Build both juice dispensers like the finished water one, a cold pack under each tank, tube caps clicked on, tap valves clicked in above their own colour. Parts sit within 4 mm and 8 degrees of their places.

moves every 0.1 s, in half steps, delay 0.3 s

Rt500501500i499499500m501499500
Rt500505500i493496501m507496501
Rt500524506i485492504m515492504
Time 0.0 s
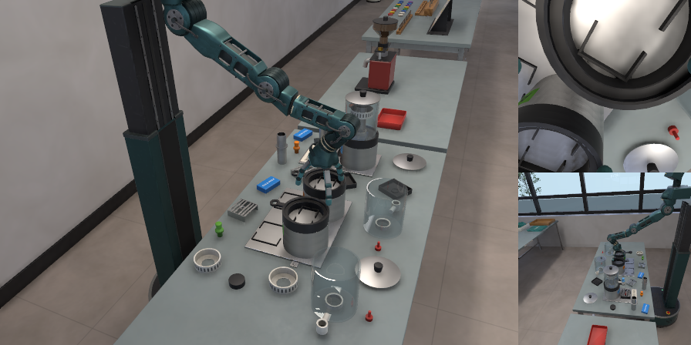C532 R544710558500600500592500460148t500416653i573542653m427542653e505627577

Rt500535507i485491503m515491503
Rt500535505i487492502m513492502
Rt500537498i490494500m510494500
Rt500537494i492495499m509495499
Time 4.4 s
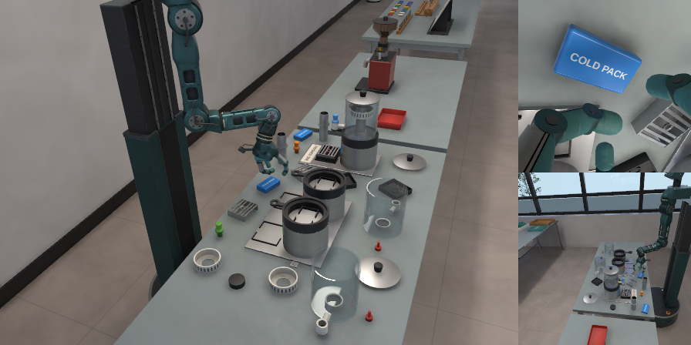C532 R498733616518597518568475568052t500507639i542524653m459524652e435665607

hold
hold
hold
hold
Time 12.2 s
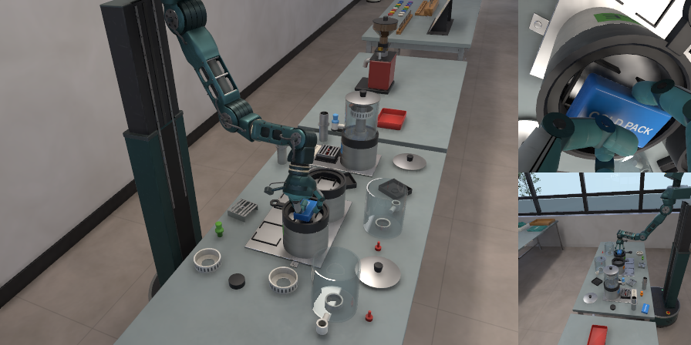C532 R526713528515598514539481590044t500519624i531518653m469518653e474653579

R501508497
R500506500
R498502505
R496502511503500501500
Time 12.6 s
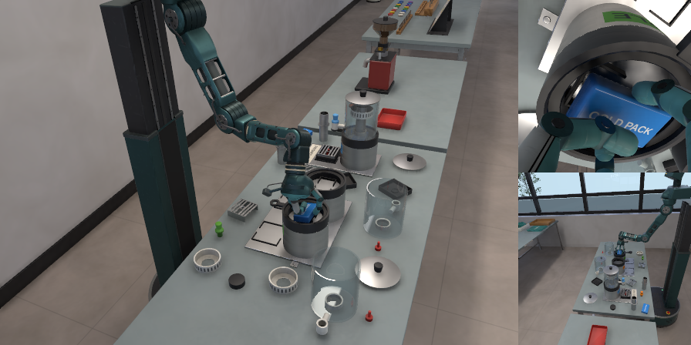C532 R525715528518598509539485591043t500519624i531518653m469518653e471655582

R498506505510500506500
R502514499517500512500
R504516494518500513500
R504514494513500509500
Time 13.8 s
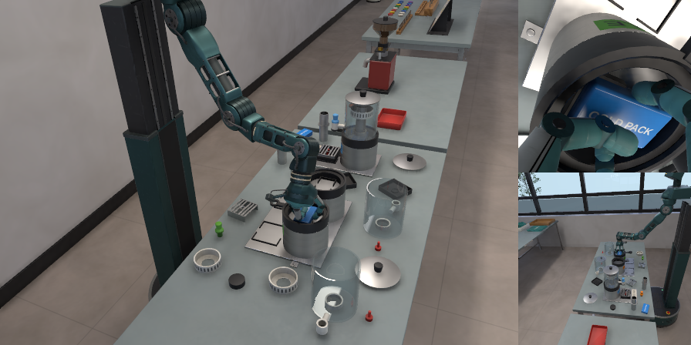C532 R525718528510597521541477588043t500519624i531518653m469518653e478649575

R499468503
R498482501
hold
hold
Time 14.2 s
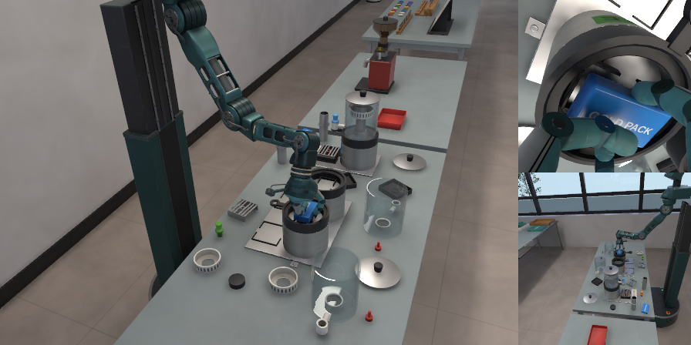C532 R526712528510597521541477588043t500519624i531518653m469518653e478649576

hold
R500504500495500494500
R500508500487500488500
R498512501485500488500
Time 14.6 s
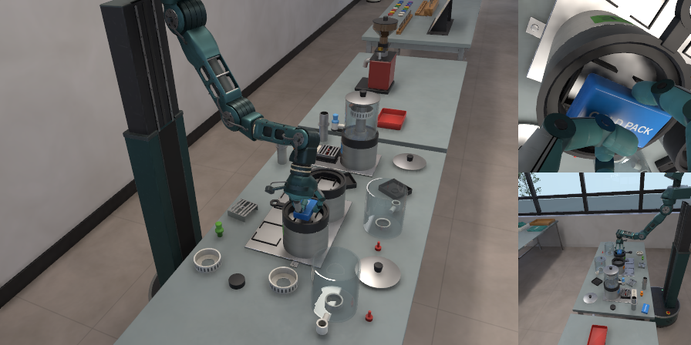C532 R525712528510597521541477588043t500519624i531518653m469518653e477649575

R500510500485500488500
R499510498489500492500
R499510498
R500508500
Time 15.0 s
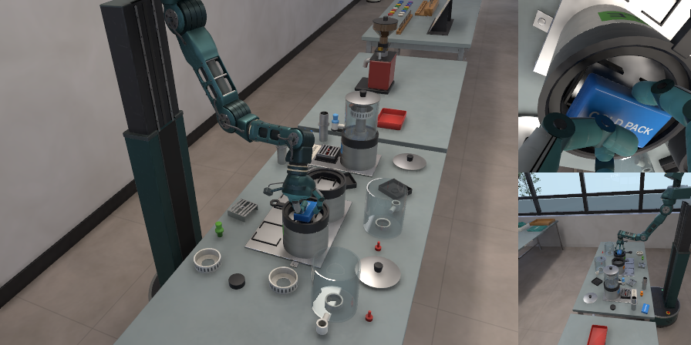C532 R526714528518598512539482590043t500519624i531518653m469518653e473654580

hold
R497502508
R496502513503500501500
R498508510510500506500
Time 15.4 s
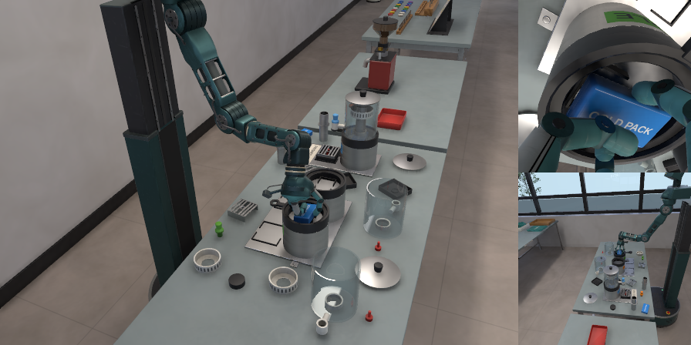C532 R526715528519598510539483591043t500519624i531518653m469518653e472655581

R502514499517500512500
R504518494518500513500
R505516493514500511500
hold
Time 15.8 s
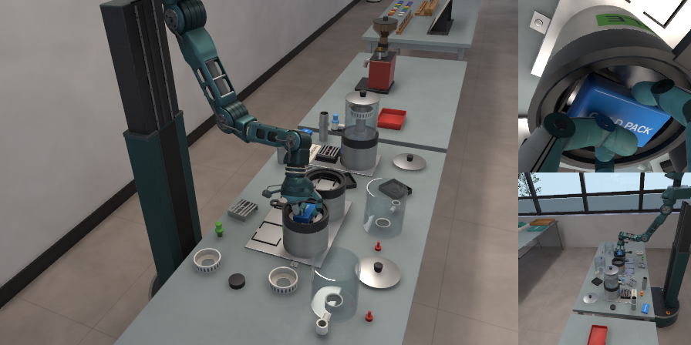C532 R525717529515598515539480590043t500519624i531518653m469518653e474653579

R501502497503500501500
hold
hold
R500502500i508505500m492504500
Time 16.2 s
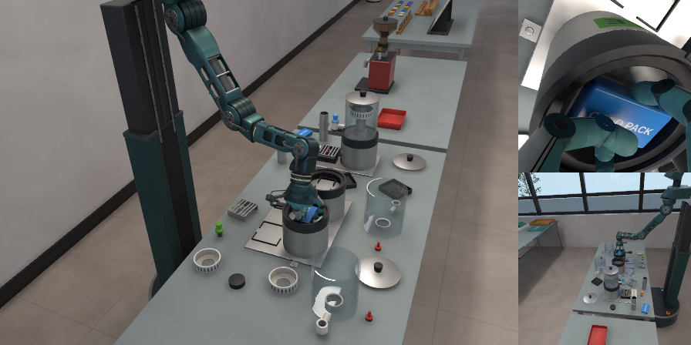C532 R526719528511597522540475588043t500519624i531518653m469518653e478649575

Rt500500501i514508500m486508500
Ri516509499m484509499
Rt500500501i509505499m491505499
Rt500500502i499499500m500500499
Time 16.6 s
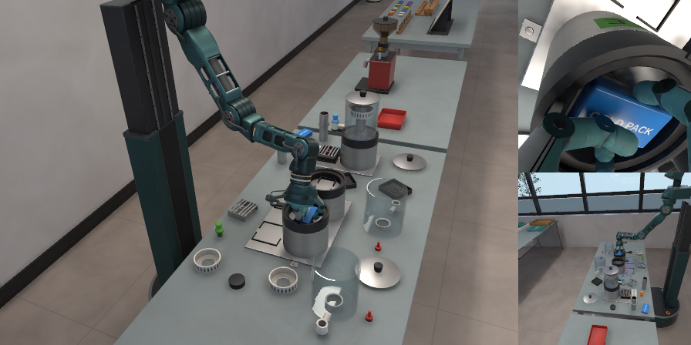C532 R526719528511597522540475588052t500519624i536521653m464521653e478649575

Ri494496500m503498500
Rt500499502i490494500m507496501
Rt500499502i494497500m505497501
Rt500500501i499500500m501499500
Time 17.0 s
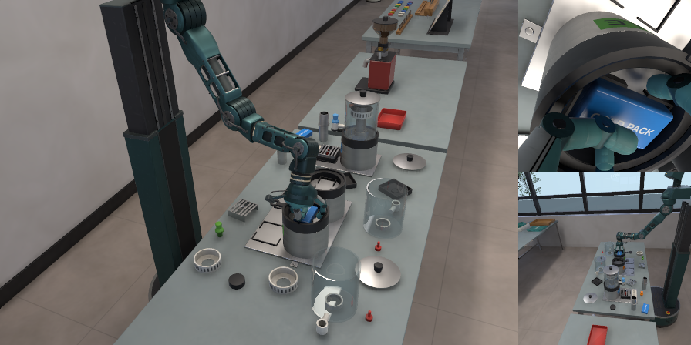C532 R526719528511597522540475588059t500519626i541524653m459523652e478649575

Rt500501498i503502500m498501500
Rt500501497
Rt500500497
R500496500
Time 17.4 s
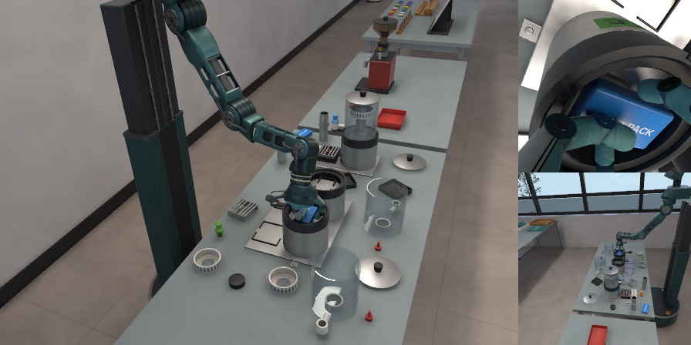C532 R526719528511597522540475588052t500519627i536521653m463521653e478649575

R500476500m499500499
R500456500
R500450500
R500460500
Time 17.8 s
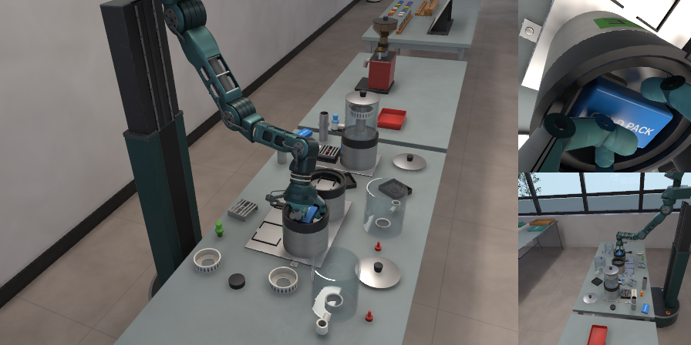C532 R526717528511597522540475588054t500519624i538522653m462522653e478649575

R500478500t500500501
R500492500
hold
Rt500500502
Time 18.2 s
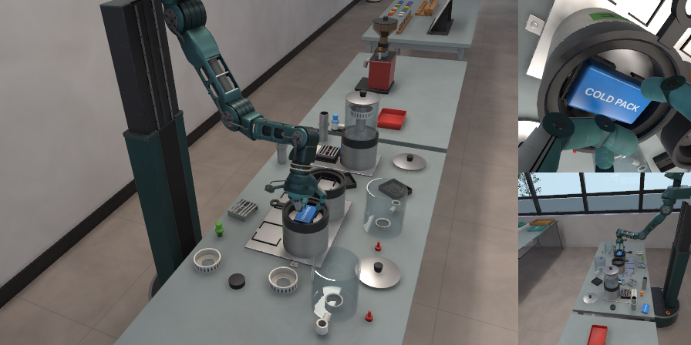C532 R526709528511597522540476588055t500519625i538522653m462522652e477649575

R496498500
R476492492498502501500t500500502
R450486485496504502500
R421482477496508502500t500500498
R404480475495510503500t500500497
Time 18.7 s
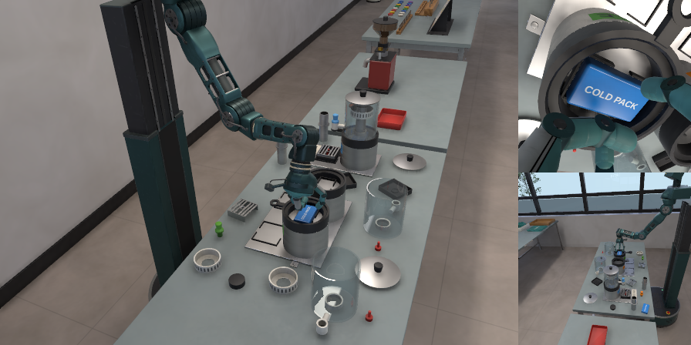C532 R524708528511597522541476588055t500519627i538522653m461522652e476650575

R393486474495510503500
R391494475494510505500
R390508477494510505500t500500499
R393520478492510506500
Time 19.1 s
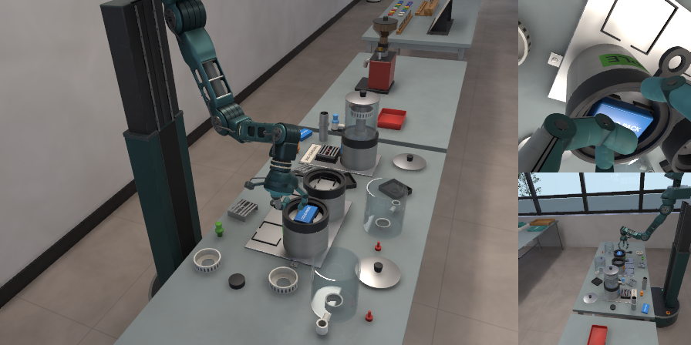C532 R506705523511598517546480586055t500519625i538522653m461522652e466655578

R395534484493510508500
R399544486491510509500t500500501
R400552488490508507500
R401556490490508507500
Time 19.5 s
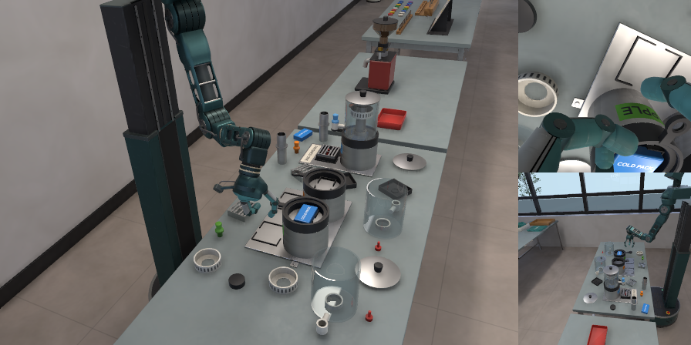C532 R483708518508599512553486583055t500519624i538522653m461522652e456660582

R404558492490510507500t500500502
R407558493490510507500
R417560495489508505500t500500502
R433558496491504505500t500499502
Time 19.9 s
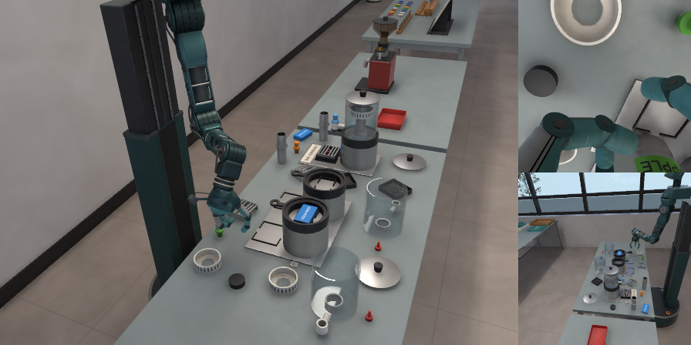C532 R463719516504600505559493580055t500519625i538522653m461522652e448662588

R461554498495502503500t500500501
R484544499t500500498
R497526499t500501497
Rt500500497
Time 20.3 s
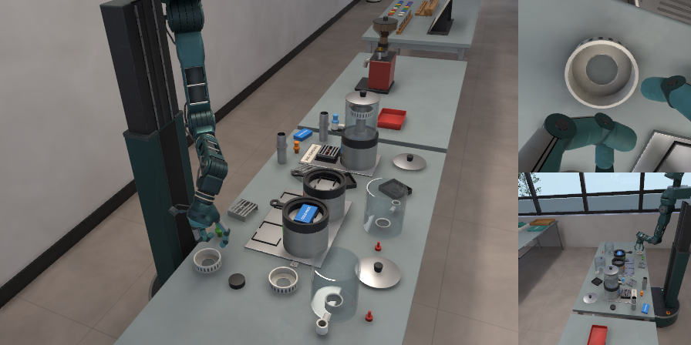C532 R448733515501600500562499578055t500518628i538522653m461522652e444663592

hold
Rt500500499
Rt500485515i485491500m516491501
Rt500453527i490494500m511494500
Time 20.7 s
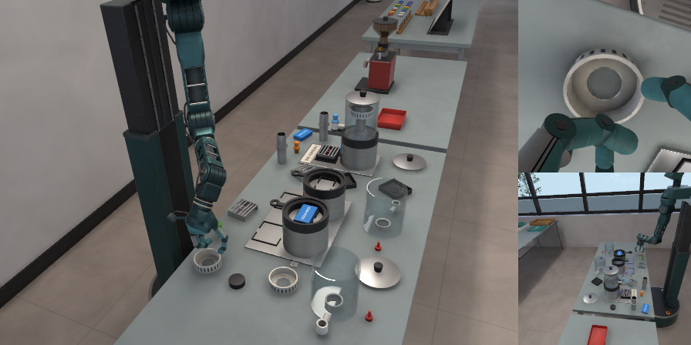C532 R448735514501600500562500578055t500519624i538522653m461522652e444663591

Rt500451524i498499500m503498500
Rt500458511i509505499m492505499
Rt500473503i513508500m486508500
Rt500478501i515509500m485509500
Rt500480499i516509500m484509500
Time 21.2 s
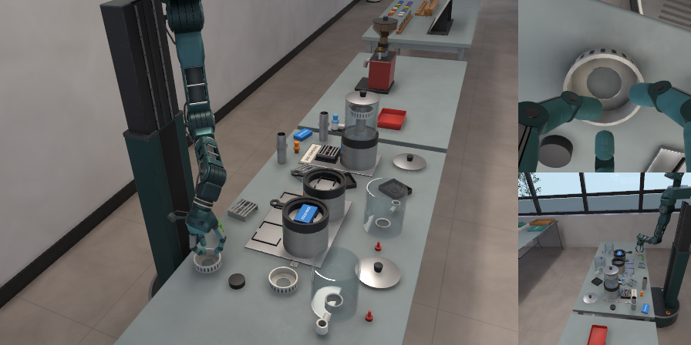C532 R448735514501600500562500578048t500473651i530518653m470517653e444663591

Rt500482499i515509500m485509500
hold
hold
hold
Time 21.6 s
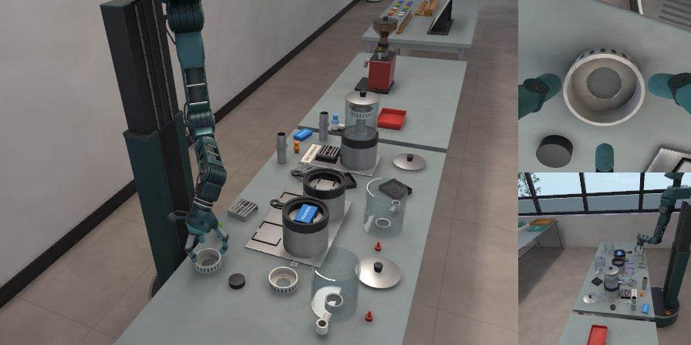C532 R448735515501600500562500578096t500443653i549528653m452528653e444663591

hold
hold
hold
R498516501t500505500i499499500m502499500
R497532499499502503500t500507500i497498500m504498500
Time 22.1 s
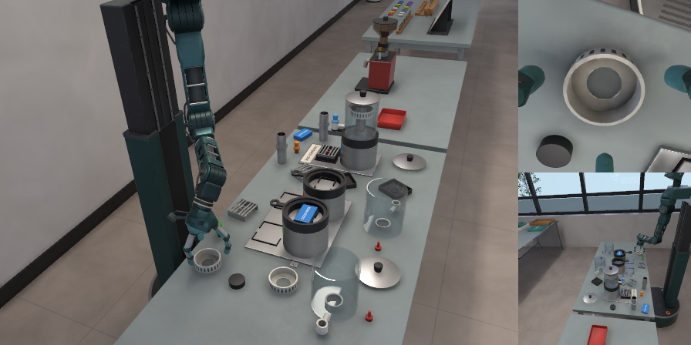C532 R448735515501600500562500578113t500435652i556532653m444532653e444663591

R497538499t500505500
R499534498i497498500m504498500
R500530500i497498500m504498500
R501524502t500501500i497498500m504498500
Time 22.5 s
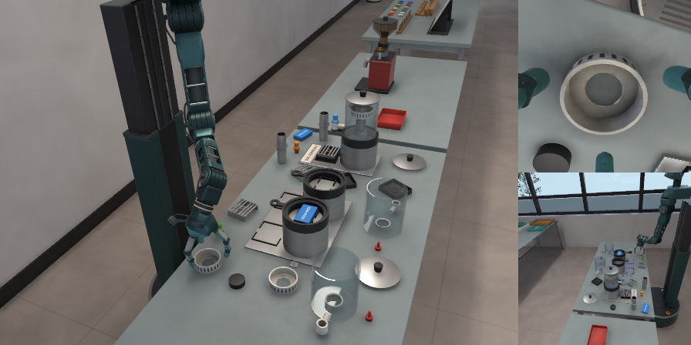C532 R448740514500600500563500578105t500441652i554531653m447531653e445663590

R501512502t500502500i497498500m504498500
Rt500503500i496498500m504498500
Rt500503500m504498500
R500500500t500503500i496498500m504498500
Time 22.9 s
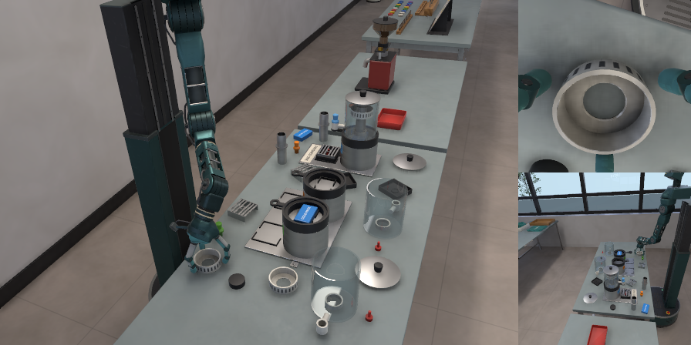C532 R448745515500600500563501578097t500443652i550529653m452528653e445663588

Rt500503500i496498500m504498500
Rt500504500i496498500m504498500
Rt500505500i496498500m504498500
Rt500505500i496498500m504497500
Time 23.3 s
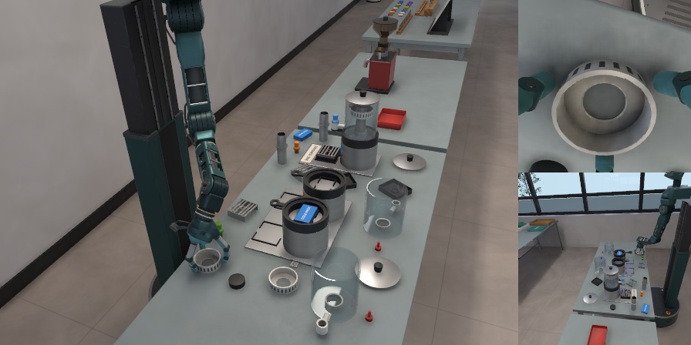C532 R448745515500600499563501578089t500446652i546527653m456526653e445663588

Rt500501500i496498500m504497500
Rt500503500i495497499m505497499
R500496500t500511499i487493498m513493498
R500472500t500518497i479488495m521488495
R504446504500498500500t500518496i478487494m522487494
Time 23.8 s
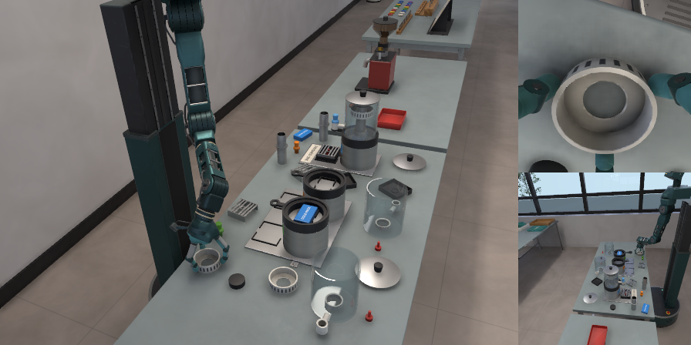C532 R448745515500600499563501578082t500449653i543525653m459524653e445663588

R524432526501488502500
R544430552502476504500t500517497
R559436571502470504500
R564446577502466504500
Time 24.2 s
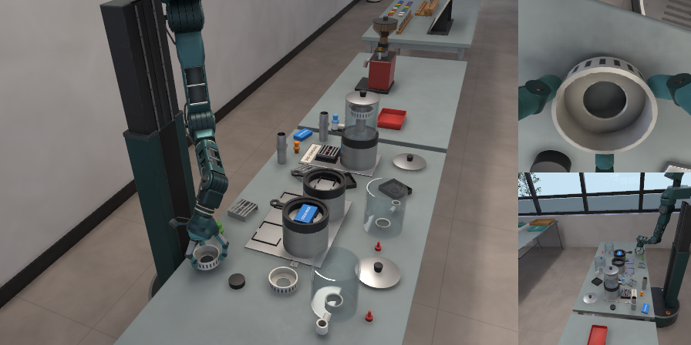C532 R449737515499600499562501578079t500451652i542524652m460523652e445664593

R567456583504464503500
R566462586505464502500
R566468590505464502500
R566472590505464502500
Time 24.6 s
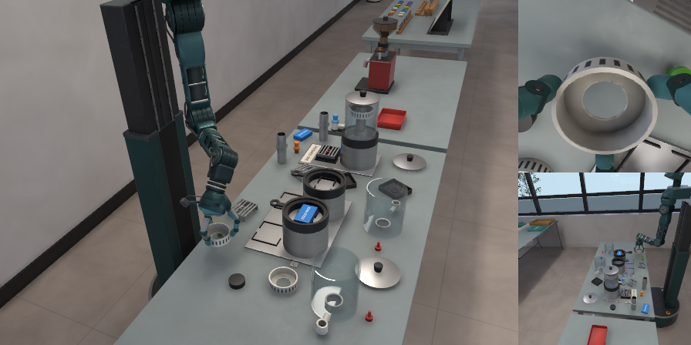C532 R460725529496600499544502590079t500451652i542524652m460523652e442665606

R565476593505462502500
R564478595506462504500
R560480597506462504500
R559482598505462502500
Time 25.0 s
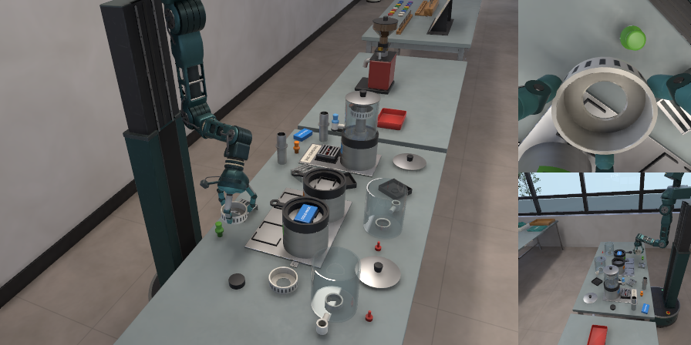C532 R474718547494600501520500598079t500451652i542524652m460523652e436665613

R555482600506460499500
R552482603506460499500
R549482605504458498500
R545484607504458498500
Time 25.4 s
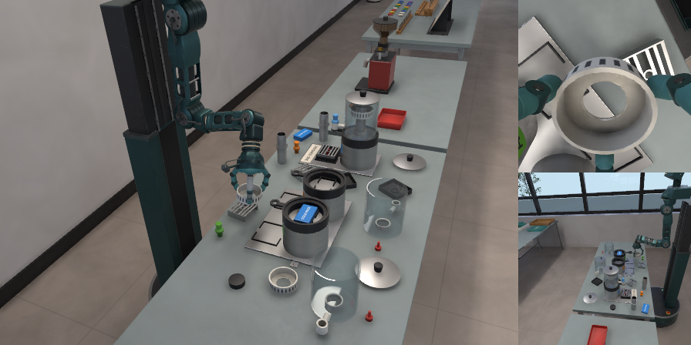C532 R486714567491600502493498600079t500451652i542524652m460523652e430664613

R541482607503458496500
R537482609503458496500
R534482611504456496500
R532482612504456496500
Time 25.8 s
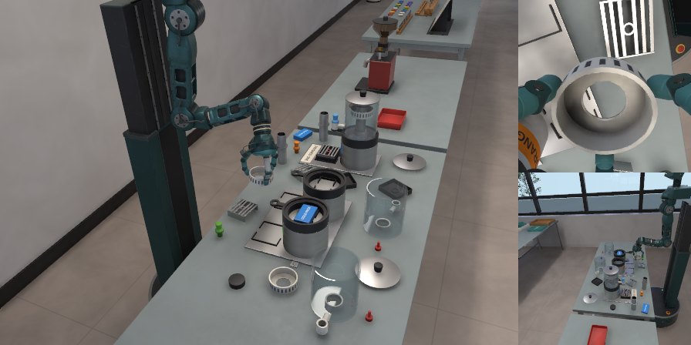C532 R496710591492600500461496592079t500451652i542524652m460523652e429664608

R530482613504456496500
R528482613504456496500
R526484613504456496500
R524486613503456496500
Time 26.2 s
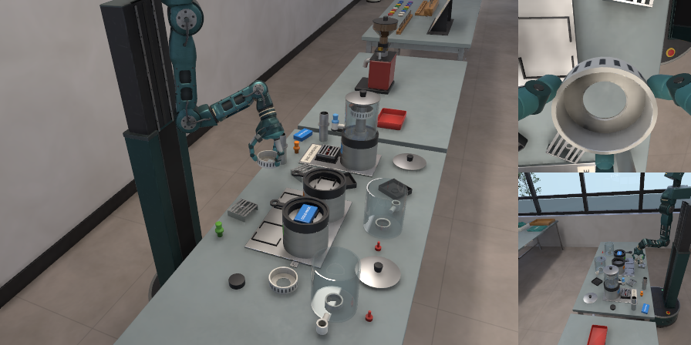C532 R502706613495600500435497576079t500451652i542524652m460523652e434665606

R525486615503456496500
R525488615503458496500
R524490613503458496500
R520494611501458497500
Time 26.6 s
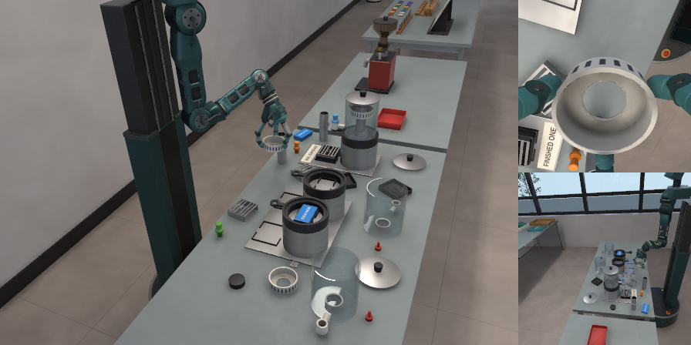C532 R507703633497600499417498555079t500451652i542524652m460523652e442665609

R520500602501462497500
R517510586501468497500
R511524557502480499500
R503532528502490499500
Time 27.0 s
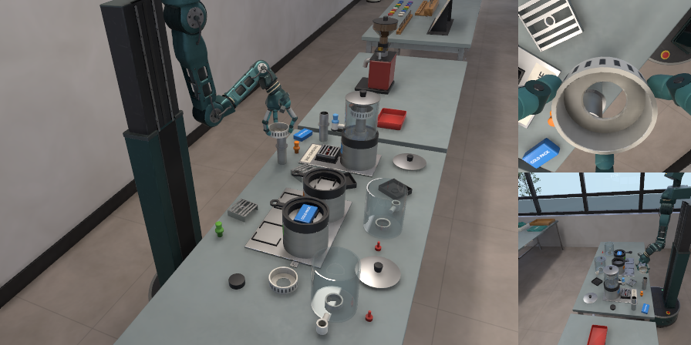C532 R511701656499600499404500528079t500451652i542524652m460523652e451664619

R500522509
R500508500
hold
hold
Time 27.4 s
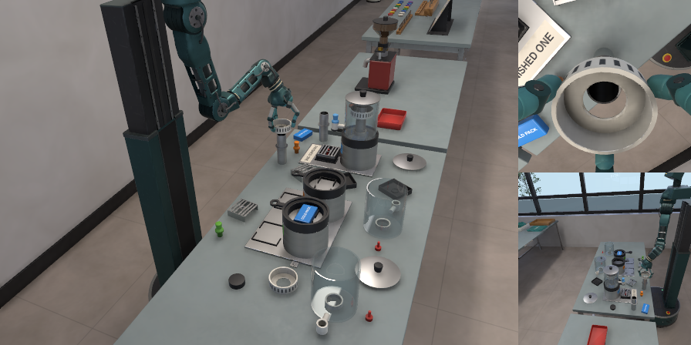C532 R513706667500600499401500516079t500451652i542524652m460523652e453663622

R499518498
R501536497
R500544496501498502500
R499540498
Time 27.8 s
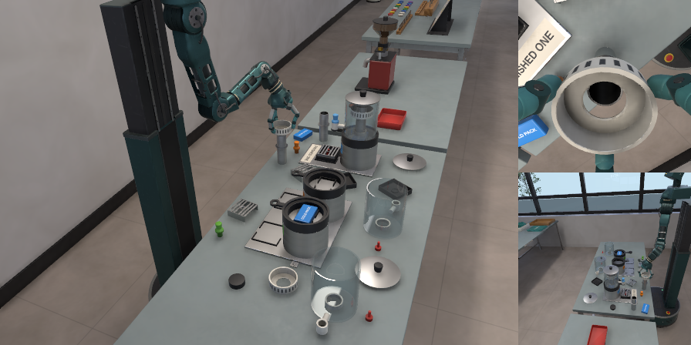C532 R514708667501600500401501516079t500451652i542524652m460523652e452663621

R499538498
R500536500
R500534500
R500530500
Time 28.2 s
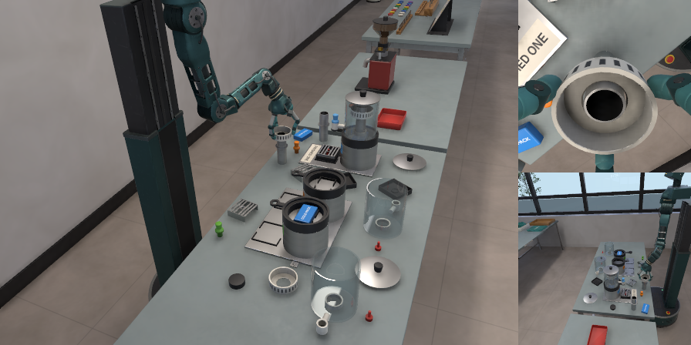C532 R513715666500600500401500515079t500451652i542524652m460523652e452663620

R500526500
R500520500
R500510500
hold
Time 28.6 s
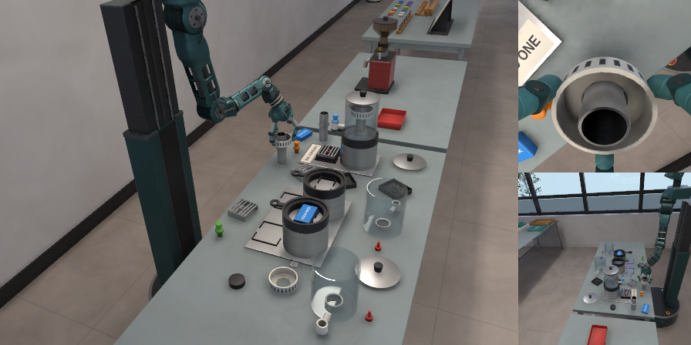C532 R513722666500600500401500515079t500451652i542524652m460523652e452663620

hold
Rt500509499i489493499m511494498
R500500500t500501500i500500501m500500501
Rt500499500i501500500m499500500
R500494500t500498500i501501500m499501500
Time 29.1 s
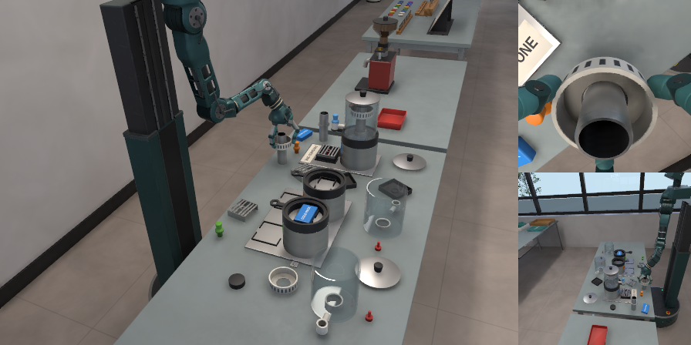C532 R514724666500600500401500515081t500450652i543525653m459524653e452663620

R500476500t500498500i501501500m499501500
R500456500t500498500i502501500m498501500
R500448500t500496500i504502500m494503500
R500452500t500497500
R500460500
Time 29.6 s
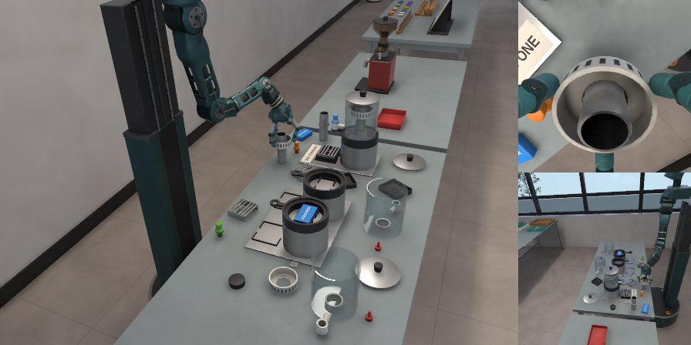C532 R514719666500600500401500515086t500448652i545526653m457525653e451663620

R500468500
R500480500
hold
hold
